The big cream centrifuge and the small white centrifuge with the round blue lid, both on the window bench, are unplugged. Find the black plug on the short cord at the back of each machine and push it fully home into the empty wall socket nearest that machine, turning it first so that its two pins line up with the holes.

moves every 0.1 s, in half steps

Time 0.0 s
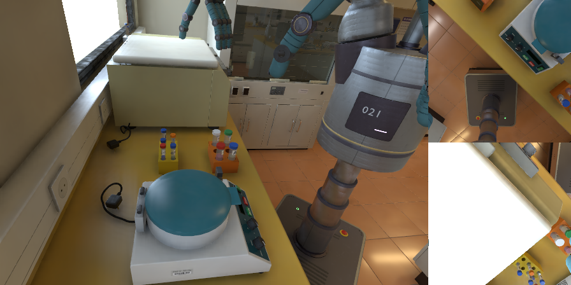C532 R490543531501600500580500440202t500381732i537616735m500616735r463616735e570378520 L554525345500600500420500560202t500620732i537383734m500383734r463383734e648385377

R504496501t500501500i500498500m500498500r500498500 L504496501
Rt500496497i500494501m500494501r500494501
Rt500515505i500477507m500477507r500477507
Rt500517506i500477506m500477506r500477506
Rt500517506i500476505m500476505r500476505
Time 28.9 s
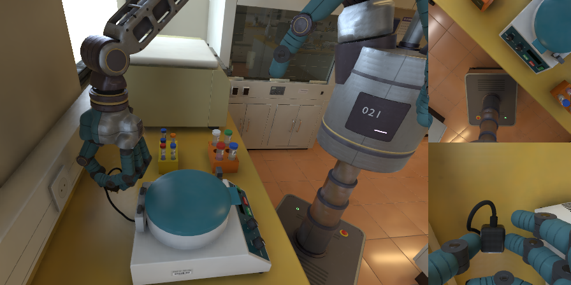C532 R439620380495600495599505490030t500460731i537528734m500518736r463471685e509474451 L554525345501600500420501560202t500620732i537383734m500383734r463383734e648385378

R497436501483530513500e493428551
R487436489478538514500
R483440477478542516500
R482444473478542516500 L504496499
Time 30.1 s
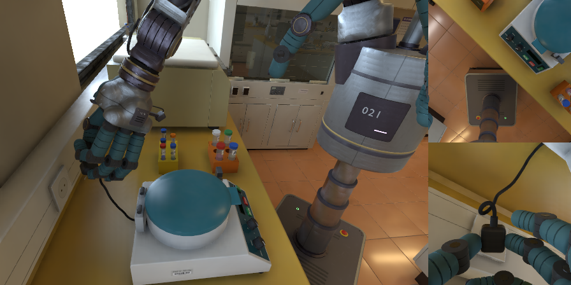C532 R431597367454586477562512422030t500460731i537528734m500518737r463471685e529434428 L554525345501600500420501560202t500620732i537383734m500383734r463383734e648385378

R505476485494524513500
R501476484493526514500 L504496501
R500478481492530516500
R496478480490530518500
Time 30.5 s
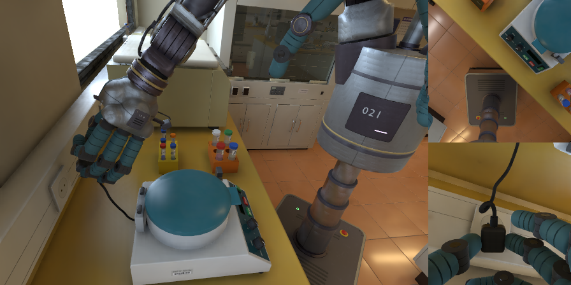C532 R430592364443580480545509411030t500460731i537528734m500518737r463471685e548437404 L554525345501600500420501560202t500620732i537383734m500383734r463383734e648385378

R494482481489530519500
R490488486492528518500
R487494487493524514500
R488496492496516511500
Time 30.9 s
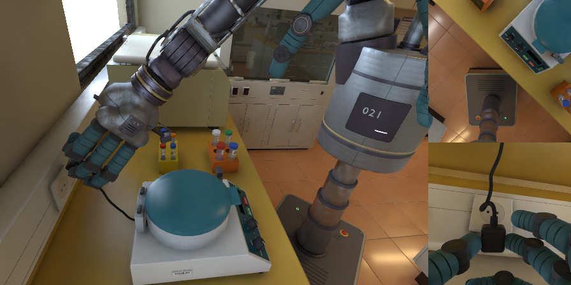C532 R426590361433573485527505404030t500460731i537528734m500518737r463471685e564447387 L554525345500600500420500560202t500620732i537383734m500383734r463383734e648385378

R494498498497508508500
hold
R506496502
R506496502501500503500
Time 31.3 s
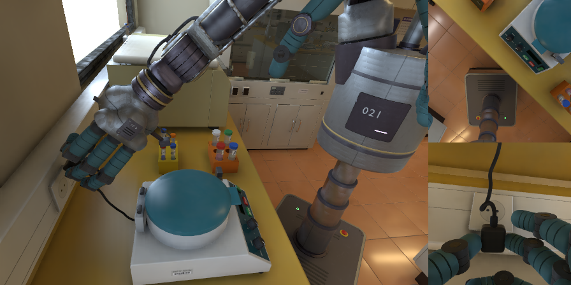C532 R426590360431571486526505403030t500460731i537528734m500518737r463471685e567452384 L554525345500600500420501560202t500620732i537383734m500383734r463383734e648385378

hold
hold
hold
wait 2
R503496503
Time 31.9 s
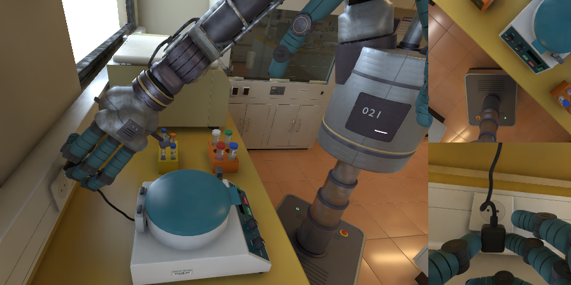C532 R425591360431571486525506403030t500460731i537528734m500518737r463471685e568452383 L554525345500600500420500560202t500620732i537383734m500383734r463383734e648385378

hold
hold
hold
hold
Re485500507
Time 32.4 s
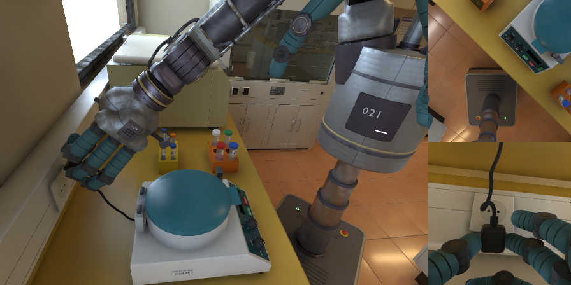C532 R425591361431571486525506403030t500460731i537528734m500518737r463471685e568453383 L554525345500600500420500560202t500620732i537383734m500383734r463383734e648385378

hold
hold
R496490501494504500500e473496516
R485484501490506499500e462494523
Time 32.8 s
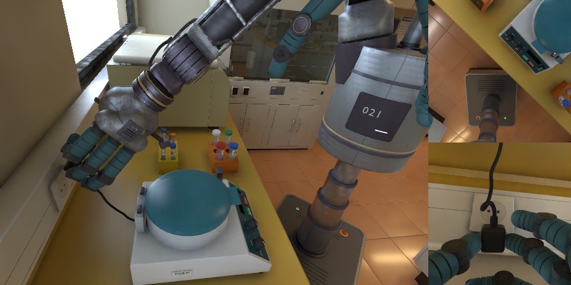C532 R425591360430570486524504403030t500460731i537528734m500518737r463471685e566451385 L554525345500600500420500560202t500620732i537383734m500383734r463383734e648385378

R476486502492504499500
R475492500
R482496498
R491500497
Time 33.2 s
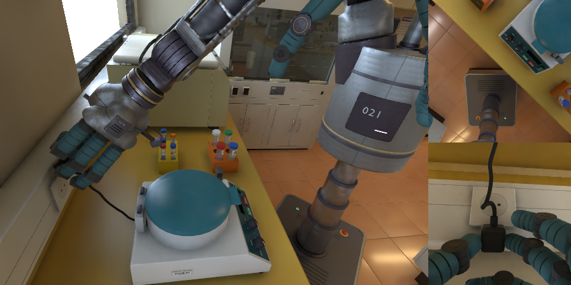C532 R420590360431570485523501403030t500460731i537528734m500518737r463471685e561451388 L554525345500600500420500560202t500620732i537383734m500383734r463383734e648385378

R504506499
R513508500
R516510501
R516516503
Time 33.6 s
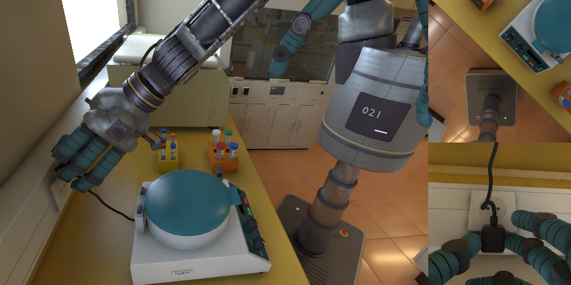C532 R421592360430570484523501403030t500460731i537528734m500518736r463471685e561453387 L554525345500600500420500560202t500620732i537383734m500383734r463383734e648385378

R513522505
R509524503
R508522503
R508518503
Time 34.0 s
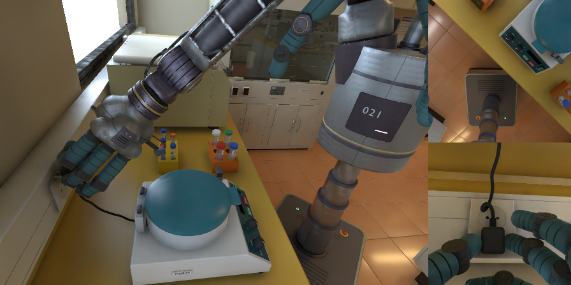C532 R422597360430570484523501403030t500460731i537528734m500518736r463471685e563457385 L554525345500600500420500560202t500620732i537383734m500383734r463383734e648385378

R511510504
R518504504
R526506505501500498500
R528512505
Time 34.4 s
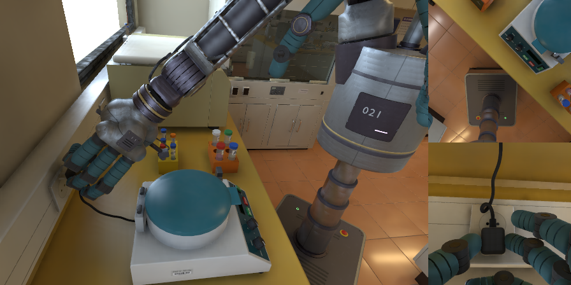C532 R425599361430570484523501403030t500460731i537528734m500518737r463471685e565458384 L554525345500600500420501560202t500620732i537383734m500383734r463383734e648385378

R523520502499502496500
R520532503498502493500
R515536505499502491500
R514536503499502491500
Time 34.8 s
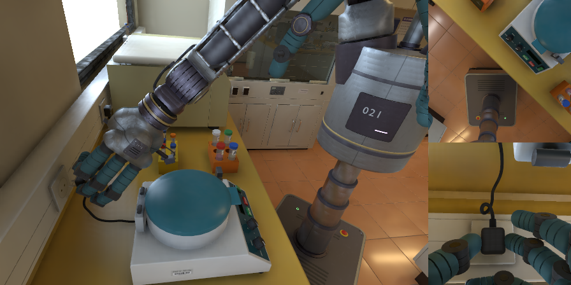C532 R428605362433573485522499402030t500460731i537528734m500518737r463471685e563460384 L554525345500600500420500560202t500620732i537383734m500383734r463383734e648385378

R510528501499502491500
R510524501498502493500
R508516501
R506510500499500496500
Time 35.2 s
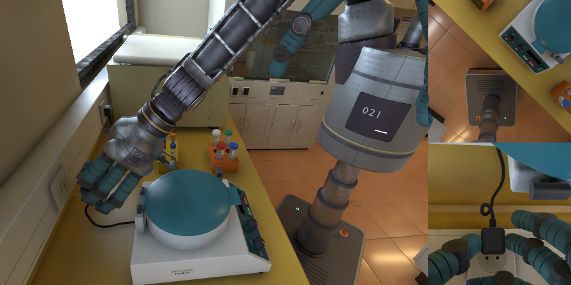C532 R430612362436575485520498402030t500460731i537528734m500518737r463471685e560462386 L554525345500600500420500560202t500620732i537383734m500383734r463383734e648385378

R506504502
hold
hold
hold
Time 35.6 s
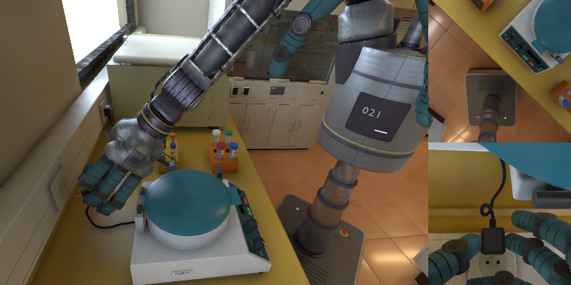C532 R430613362437576485520498402030t500460731i537528734m500518737r463471685e558461388 L554525345500600500420500560202t500620732i537383734m500383734r463383734e648385378

hold
hold
R503494499
R504494499
R504494499
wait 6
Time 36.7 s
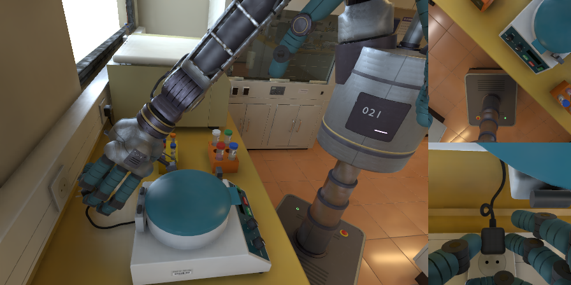C532 R430613362437576485520497402030t500460731i537528734m500518737r463471685e558461388 L554525345500600500420500560202t500620732i537383734m500383734r463383734e648385378

R500488500499502504500e501508498
R496480499497502509500e517514487
R492474497495502513500e527526478
R489476496495502513500e531530477
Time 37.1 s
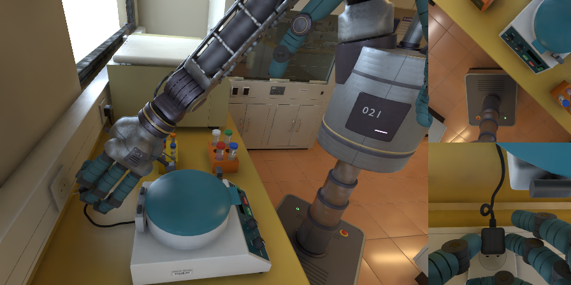C532 R429610361433573484519496402030t500460731i537528734m500518737r463471685e561462386 L554525345501600500420501560202t500620732i537383734m500383734r463383734e648385378

R486482497e513532486
R488490498501502504500e504522495
R494494500
hold
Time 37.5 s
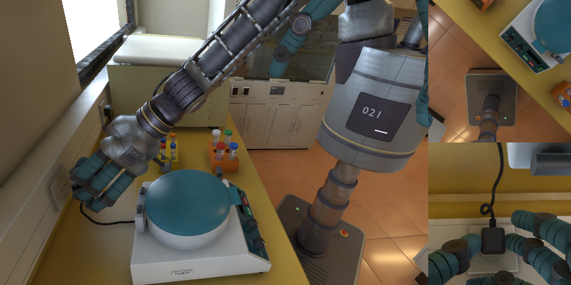C532 R425608361431570485518496402030t500460731i537528734m500518737r463471685e562464384 L554525345500600500420500560202t500620732i537383734m500383734r463383734e648385378

hold
hold
hold
hold
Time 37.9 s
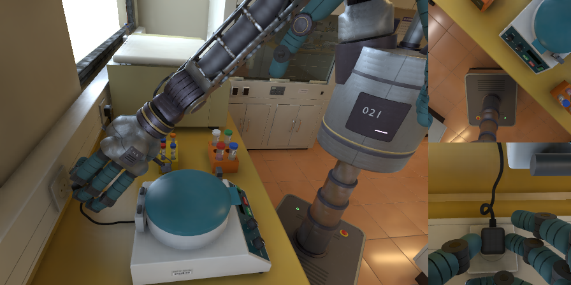C532 R426608361430570485518497402030t500460731i537528734m500518737r463471685e563465384 L554525345500600500420500560202t500620732i537383734m500383734r463383734e648385378

R500494500
R498492499
R498490499
R500490500
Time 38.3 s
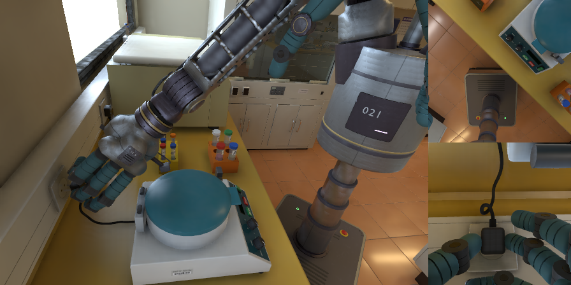C532 R425607361430570485518497402030t500460731i537528734m500518737r463471685e562465384 L554525345500600500420500560202t500620732i537383734m500383734r463383734e648385378

R498492499
R496494501
R494496500
R494496500
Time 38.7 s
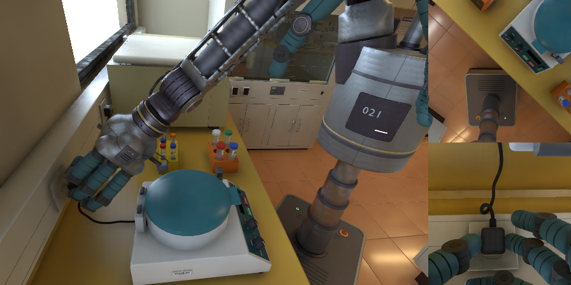C532 R423607360430570485518497402030t500460731i537528734m500518737r463471685e561465385 L554525345500600500420500560202t500620732i537383734m500383734r463383734e648385378

R494496500
R494494500
R494496500
R492496499
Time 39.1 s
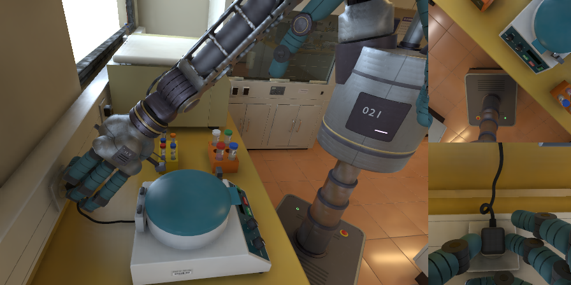C532 R422608360431570485518497402029t500460731i537528734m500518737r463471685e560465386 L554525345500600500420500560202t500620732i537383734m500383734r463383734e648385378

R490498499
R488496498
R484496497
R484496497t500496502m500486494
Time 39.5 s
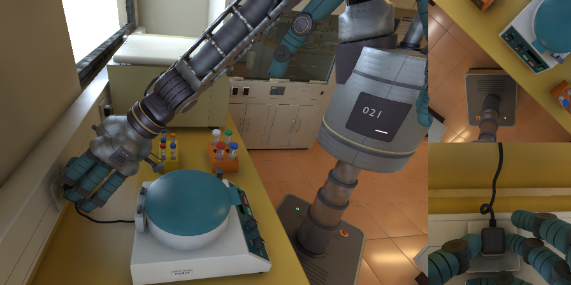C532 R420608360431570485518497402030t500460731i537528734m500518736r463471685e559466386 L554525345500600500420500560202t500620732i537383734m500383734r463383734e648385378

Rt500494502m500483492
R492494499t500494502m500479491
Rt500499501m500479491
R497492508t500505499m500480490 L506496502
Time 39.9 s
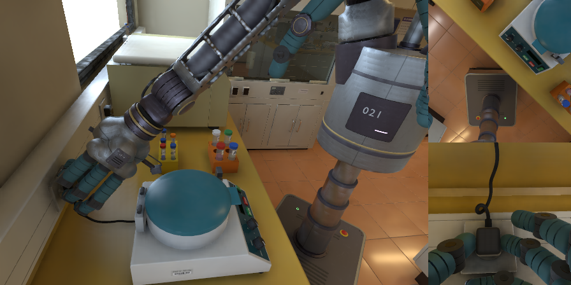C532 R420608358431570485519497402031t500452734i537528734m500511733r463471685e558467387 L554525345500600500420500560202t500620732i537383734m500383734r463383734e648385378

Rt500488500m500497496
Rt500476498m500507498
Rt500474498m500510499 L504496501
Rt500480498m500511500
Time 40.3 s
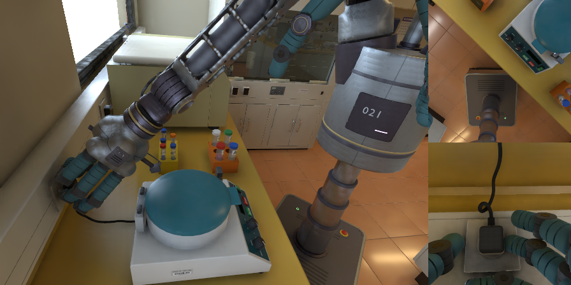C532 R419608360430570485518497402057t500434732i537528734m500519732r463471685e558467387 L554525345500600500420500560202t500620732i537383734m500383734r463383734e648385378

Rt500500501m500512501
Rt500510501m500504502 L504498499
R503494499t500513501m500497502
Rt500510499m500493501
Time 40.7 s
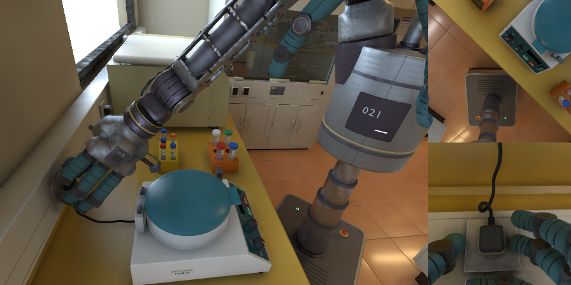C532 R419608360430570485518497402059t500437733i537528734m500525734r463471685e557466387 L554525345500600500420501560202t500620732i537383734m500383734r463383734e648385378

Rt500507499 L504496501
R504496501m500497500
hold
hold
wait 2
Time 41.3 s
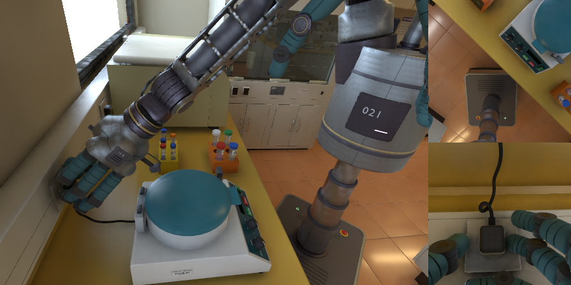C532 R419608360430570485518497402050t500442732i537528734m500521734r463471685e557467387 L554525345500600500420501560202t500620732i537383734m500383734r463383734e648385378

Re487504508
hold
Re483498513
hold
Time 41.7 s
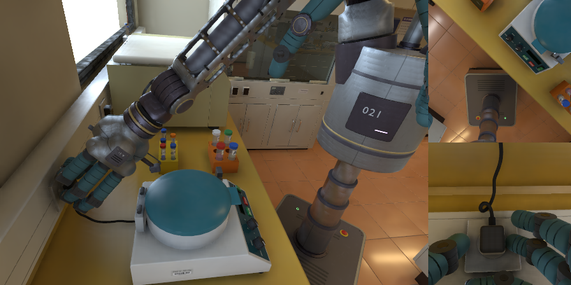C532 R419608360430570485518497402050t500442732i537528734m500521734r463471685e556465388 L554525345500600500420500560202t500620732i537383734m500383734r463383734e648385378

R504494499e481500512
Re480498514
R502494501
Re478502516
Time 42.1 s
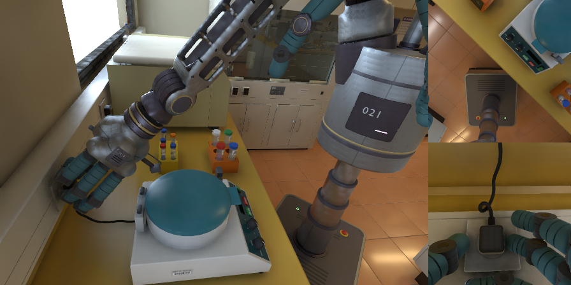C532 R419608360430570485518497402050t500442732i537528734m500521734r463471685e553463390 L554525345500600500420500560202t500620732i537383734m500383734r463383734e648385378

hold
R502492501e475498519
Re474498521
hold
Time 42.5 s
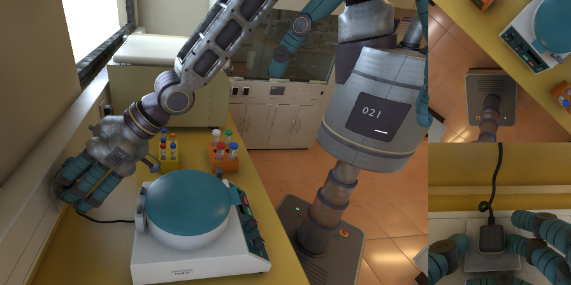C532 R419608360430570485518497402050t500442732i537528734m500521734r463471685e549461394 L554525345500600500420500560202t500620732i537383734m500383734r463383734e648385378

R503494499e476498521
Re469496528
Re469496529
R504494499498498499500e466498531
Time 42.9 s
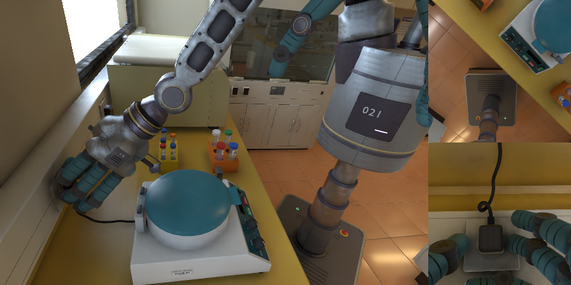C532 R419608360430570485518497402050t500442732i537528734m500521734r463471685e544458399 L554525345500600500420500560202t500620732i537383734m500383734r463383734e648385378

R504496501e462498538
Re460498541
R502494501e457502544
R506492500e464502538
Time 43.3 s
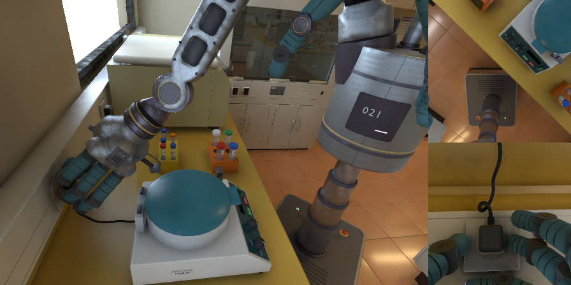C532 R419608360430570485518497402050t500442732i537528734m500521734r463471685e537456407 L554525345500600500420500560202t500620732i537383734m500383734r463383734e648385378

R513492500e483500519
R525496500500500500500
R534496499
R539496497503500499500
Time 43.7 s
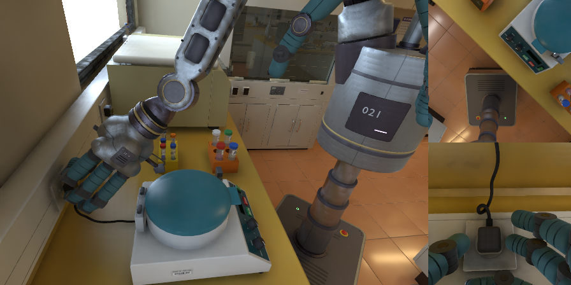C532 R423608359430570485518497402050t500442732i537528734m500521734r463471685e536453409 L554525345500600500420501560202t500620732i537383734m500383734r463383734e648385378

R537494496503502499500 L504496499
R534496488e521504476
R526498479503502499500e522514472
R518500472
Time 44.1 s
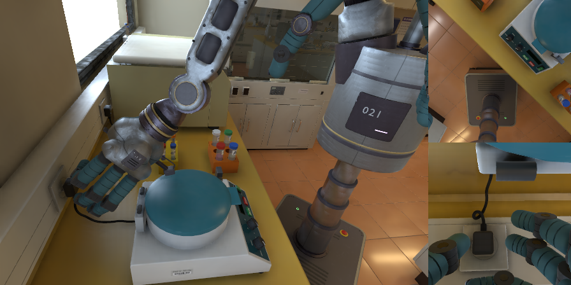C532 R429608357431571487517498402050t500442732i537528734m500521734r463471685e539452406 L554525345500600500420501560202t500620732i537383734m500383734r463383734e648385378

R514498467
R507494467502502501500
R506496470
R507496475
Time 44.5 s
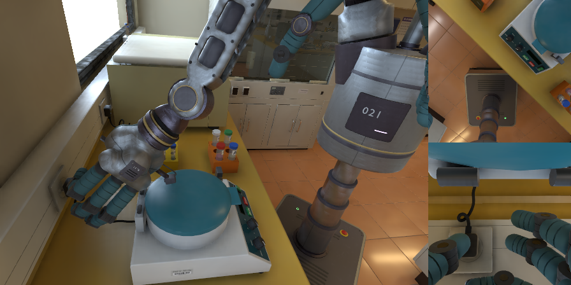C532 R430608350431571488516499401050t500442732i537528734m500521734r463471685e544455400 L554525345500600500420500560202t500620732i537383734m500383734r463383734e648385378

R501496484
R496494488
R491496497
R487494500
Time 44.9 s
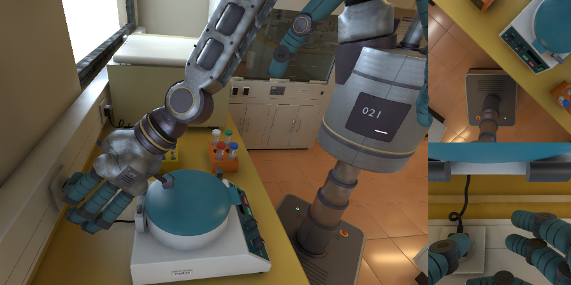C532 R429608347431571488516500401050t500442732i537528734m500521734r463471685e545457398 L554525345500600500420500560202t500620732i537383734m500383734r463383734e648385378

R487494502
R484492499
R479494499t500501500
R475494498t500500501 L502498501
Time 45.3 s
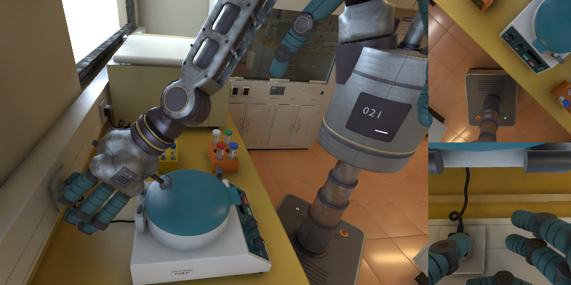C532 R428609347431572490514500401049t500444731i537528734m500521734r463471685e545459398 L555525345500600500420500560202t500620732i537383734m500383734r463383734e648385378

R471492498
R467492497
R465494498t500499502
R465492498t500498502
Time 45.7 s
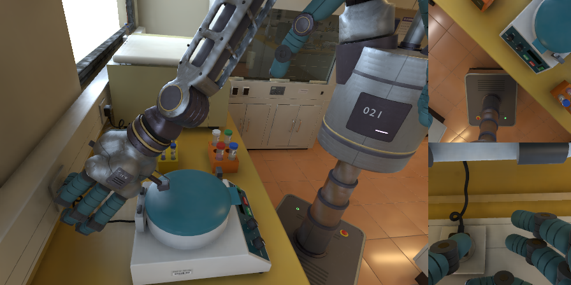C532 R426609346431572492512500401049t500444732i537528734m500521734r463471685e544460399 L555525345500600500420500560202t500620732i537383734m500383734r463383734e648385378

R468494500t500498502
Rt500497501
hold
hold
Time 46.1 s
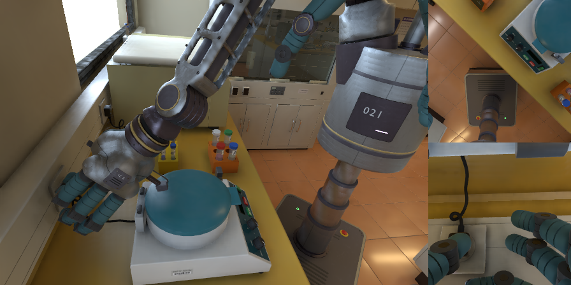C532 R426609346431572492511500401049t500443732i537528734m500521734r463471685e543461399 L555525345500600500420500560202t500620732i537383734m500383734r463383734e648385378

R489494502t500497500
R511490506
R535476508
R558454509
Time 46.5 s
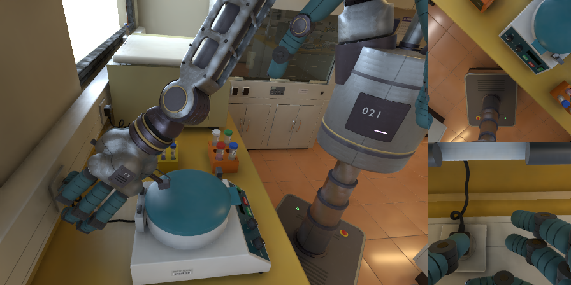C532 R428607347431571489514499401051t500441732i537528734m500521734r463471685e546457398 L553525345501600500420501560202t500620732i537383734m500383734r463383734e648385378

R563428509502496501500t500501500
R558414509 L510494501
R550412509
R542418508
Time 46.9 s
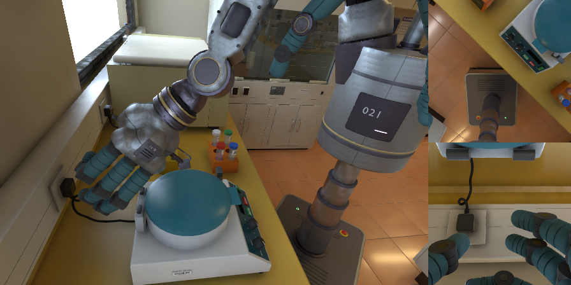C532 R439592348430571487517499401051t500442732i537528734m500521734r463471685e552439399 L555525345501600500420501560202t500620732i537383734m500383734r463383734e648385378

R530430510t500501500
R526440509
R523454508
R520464505
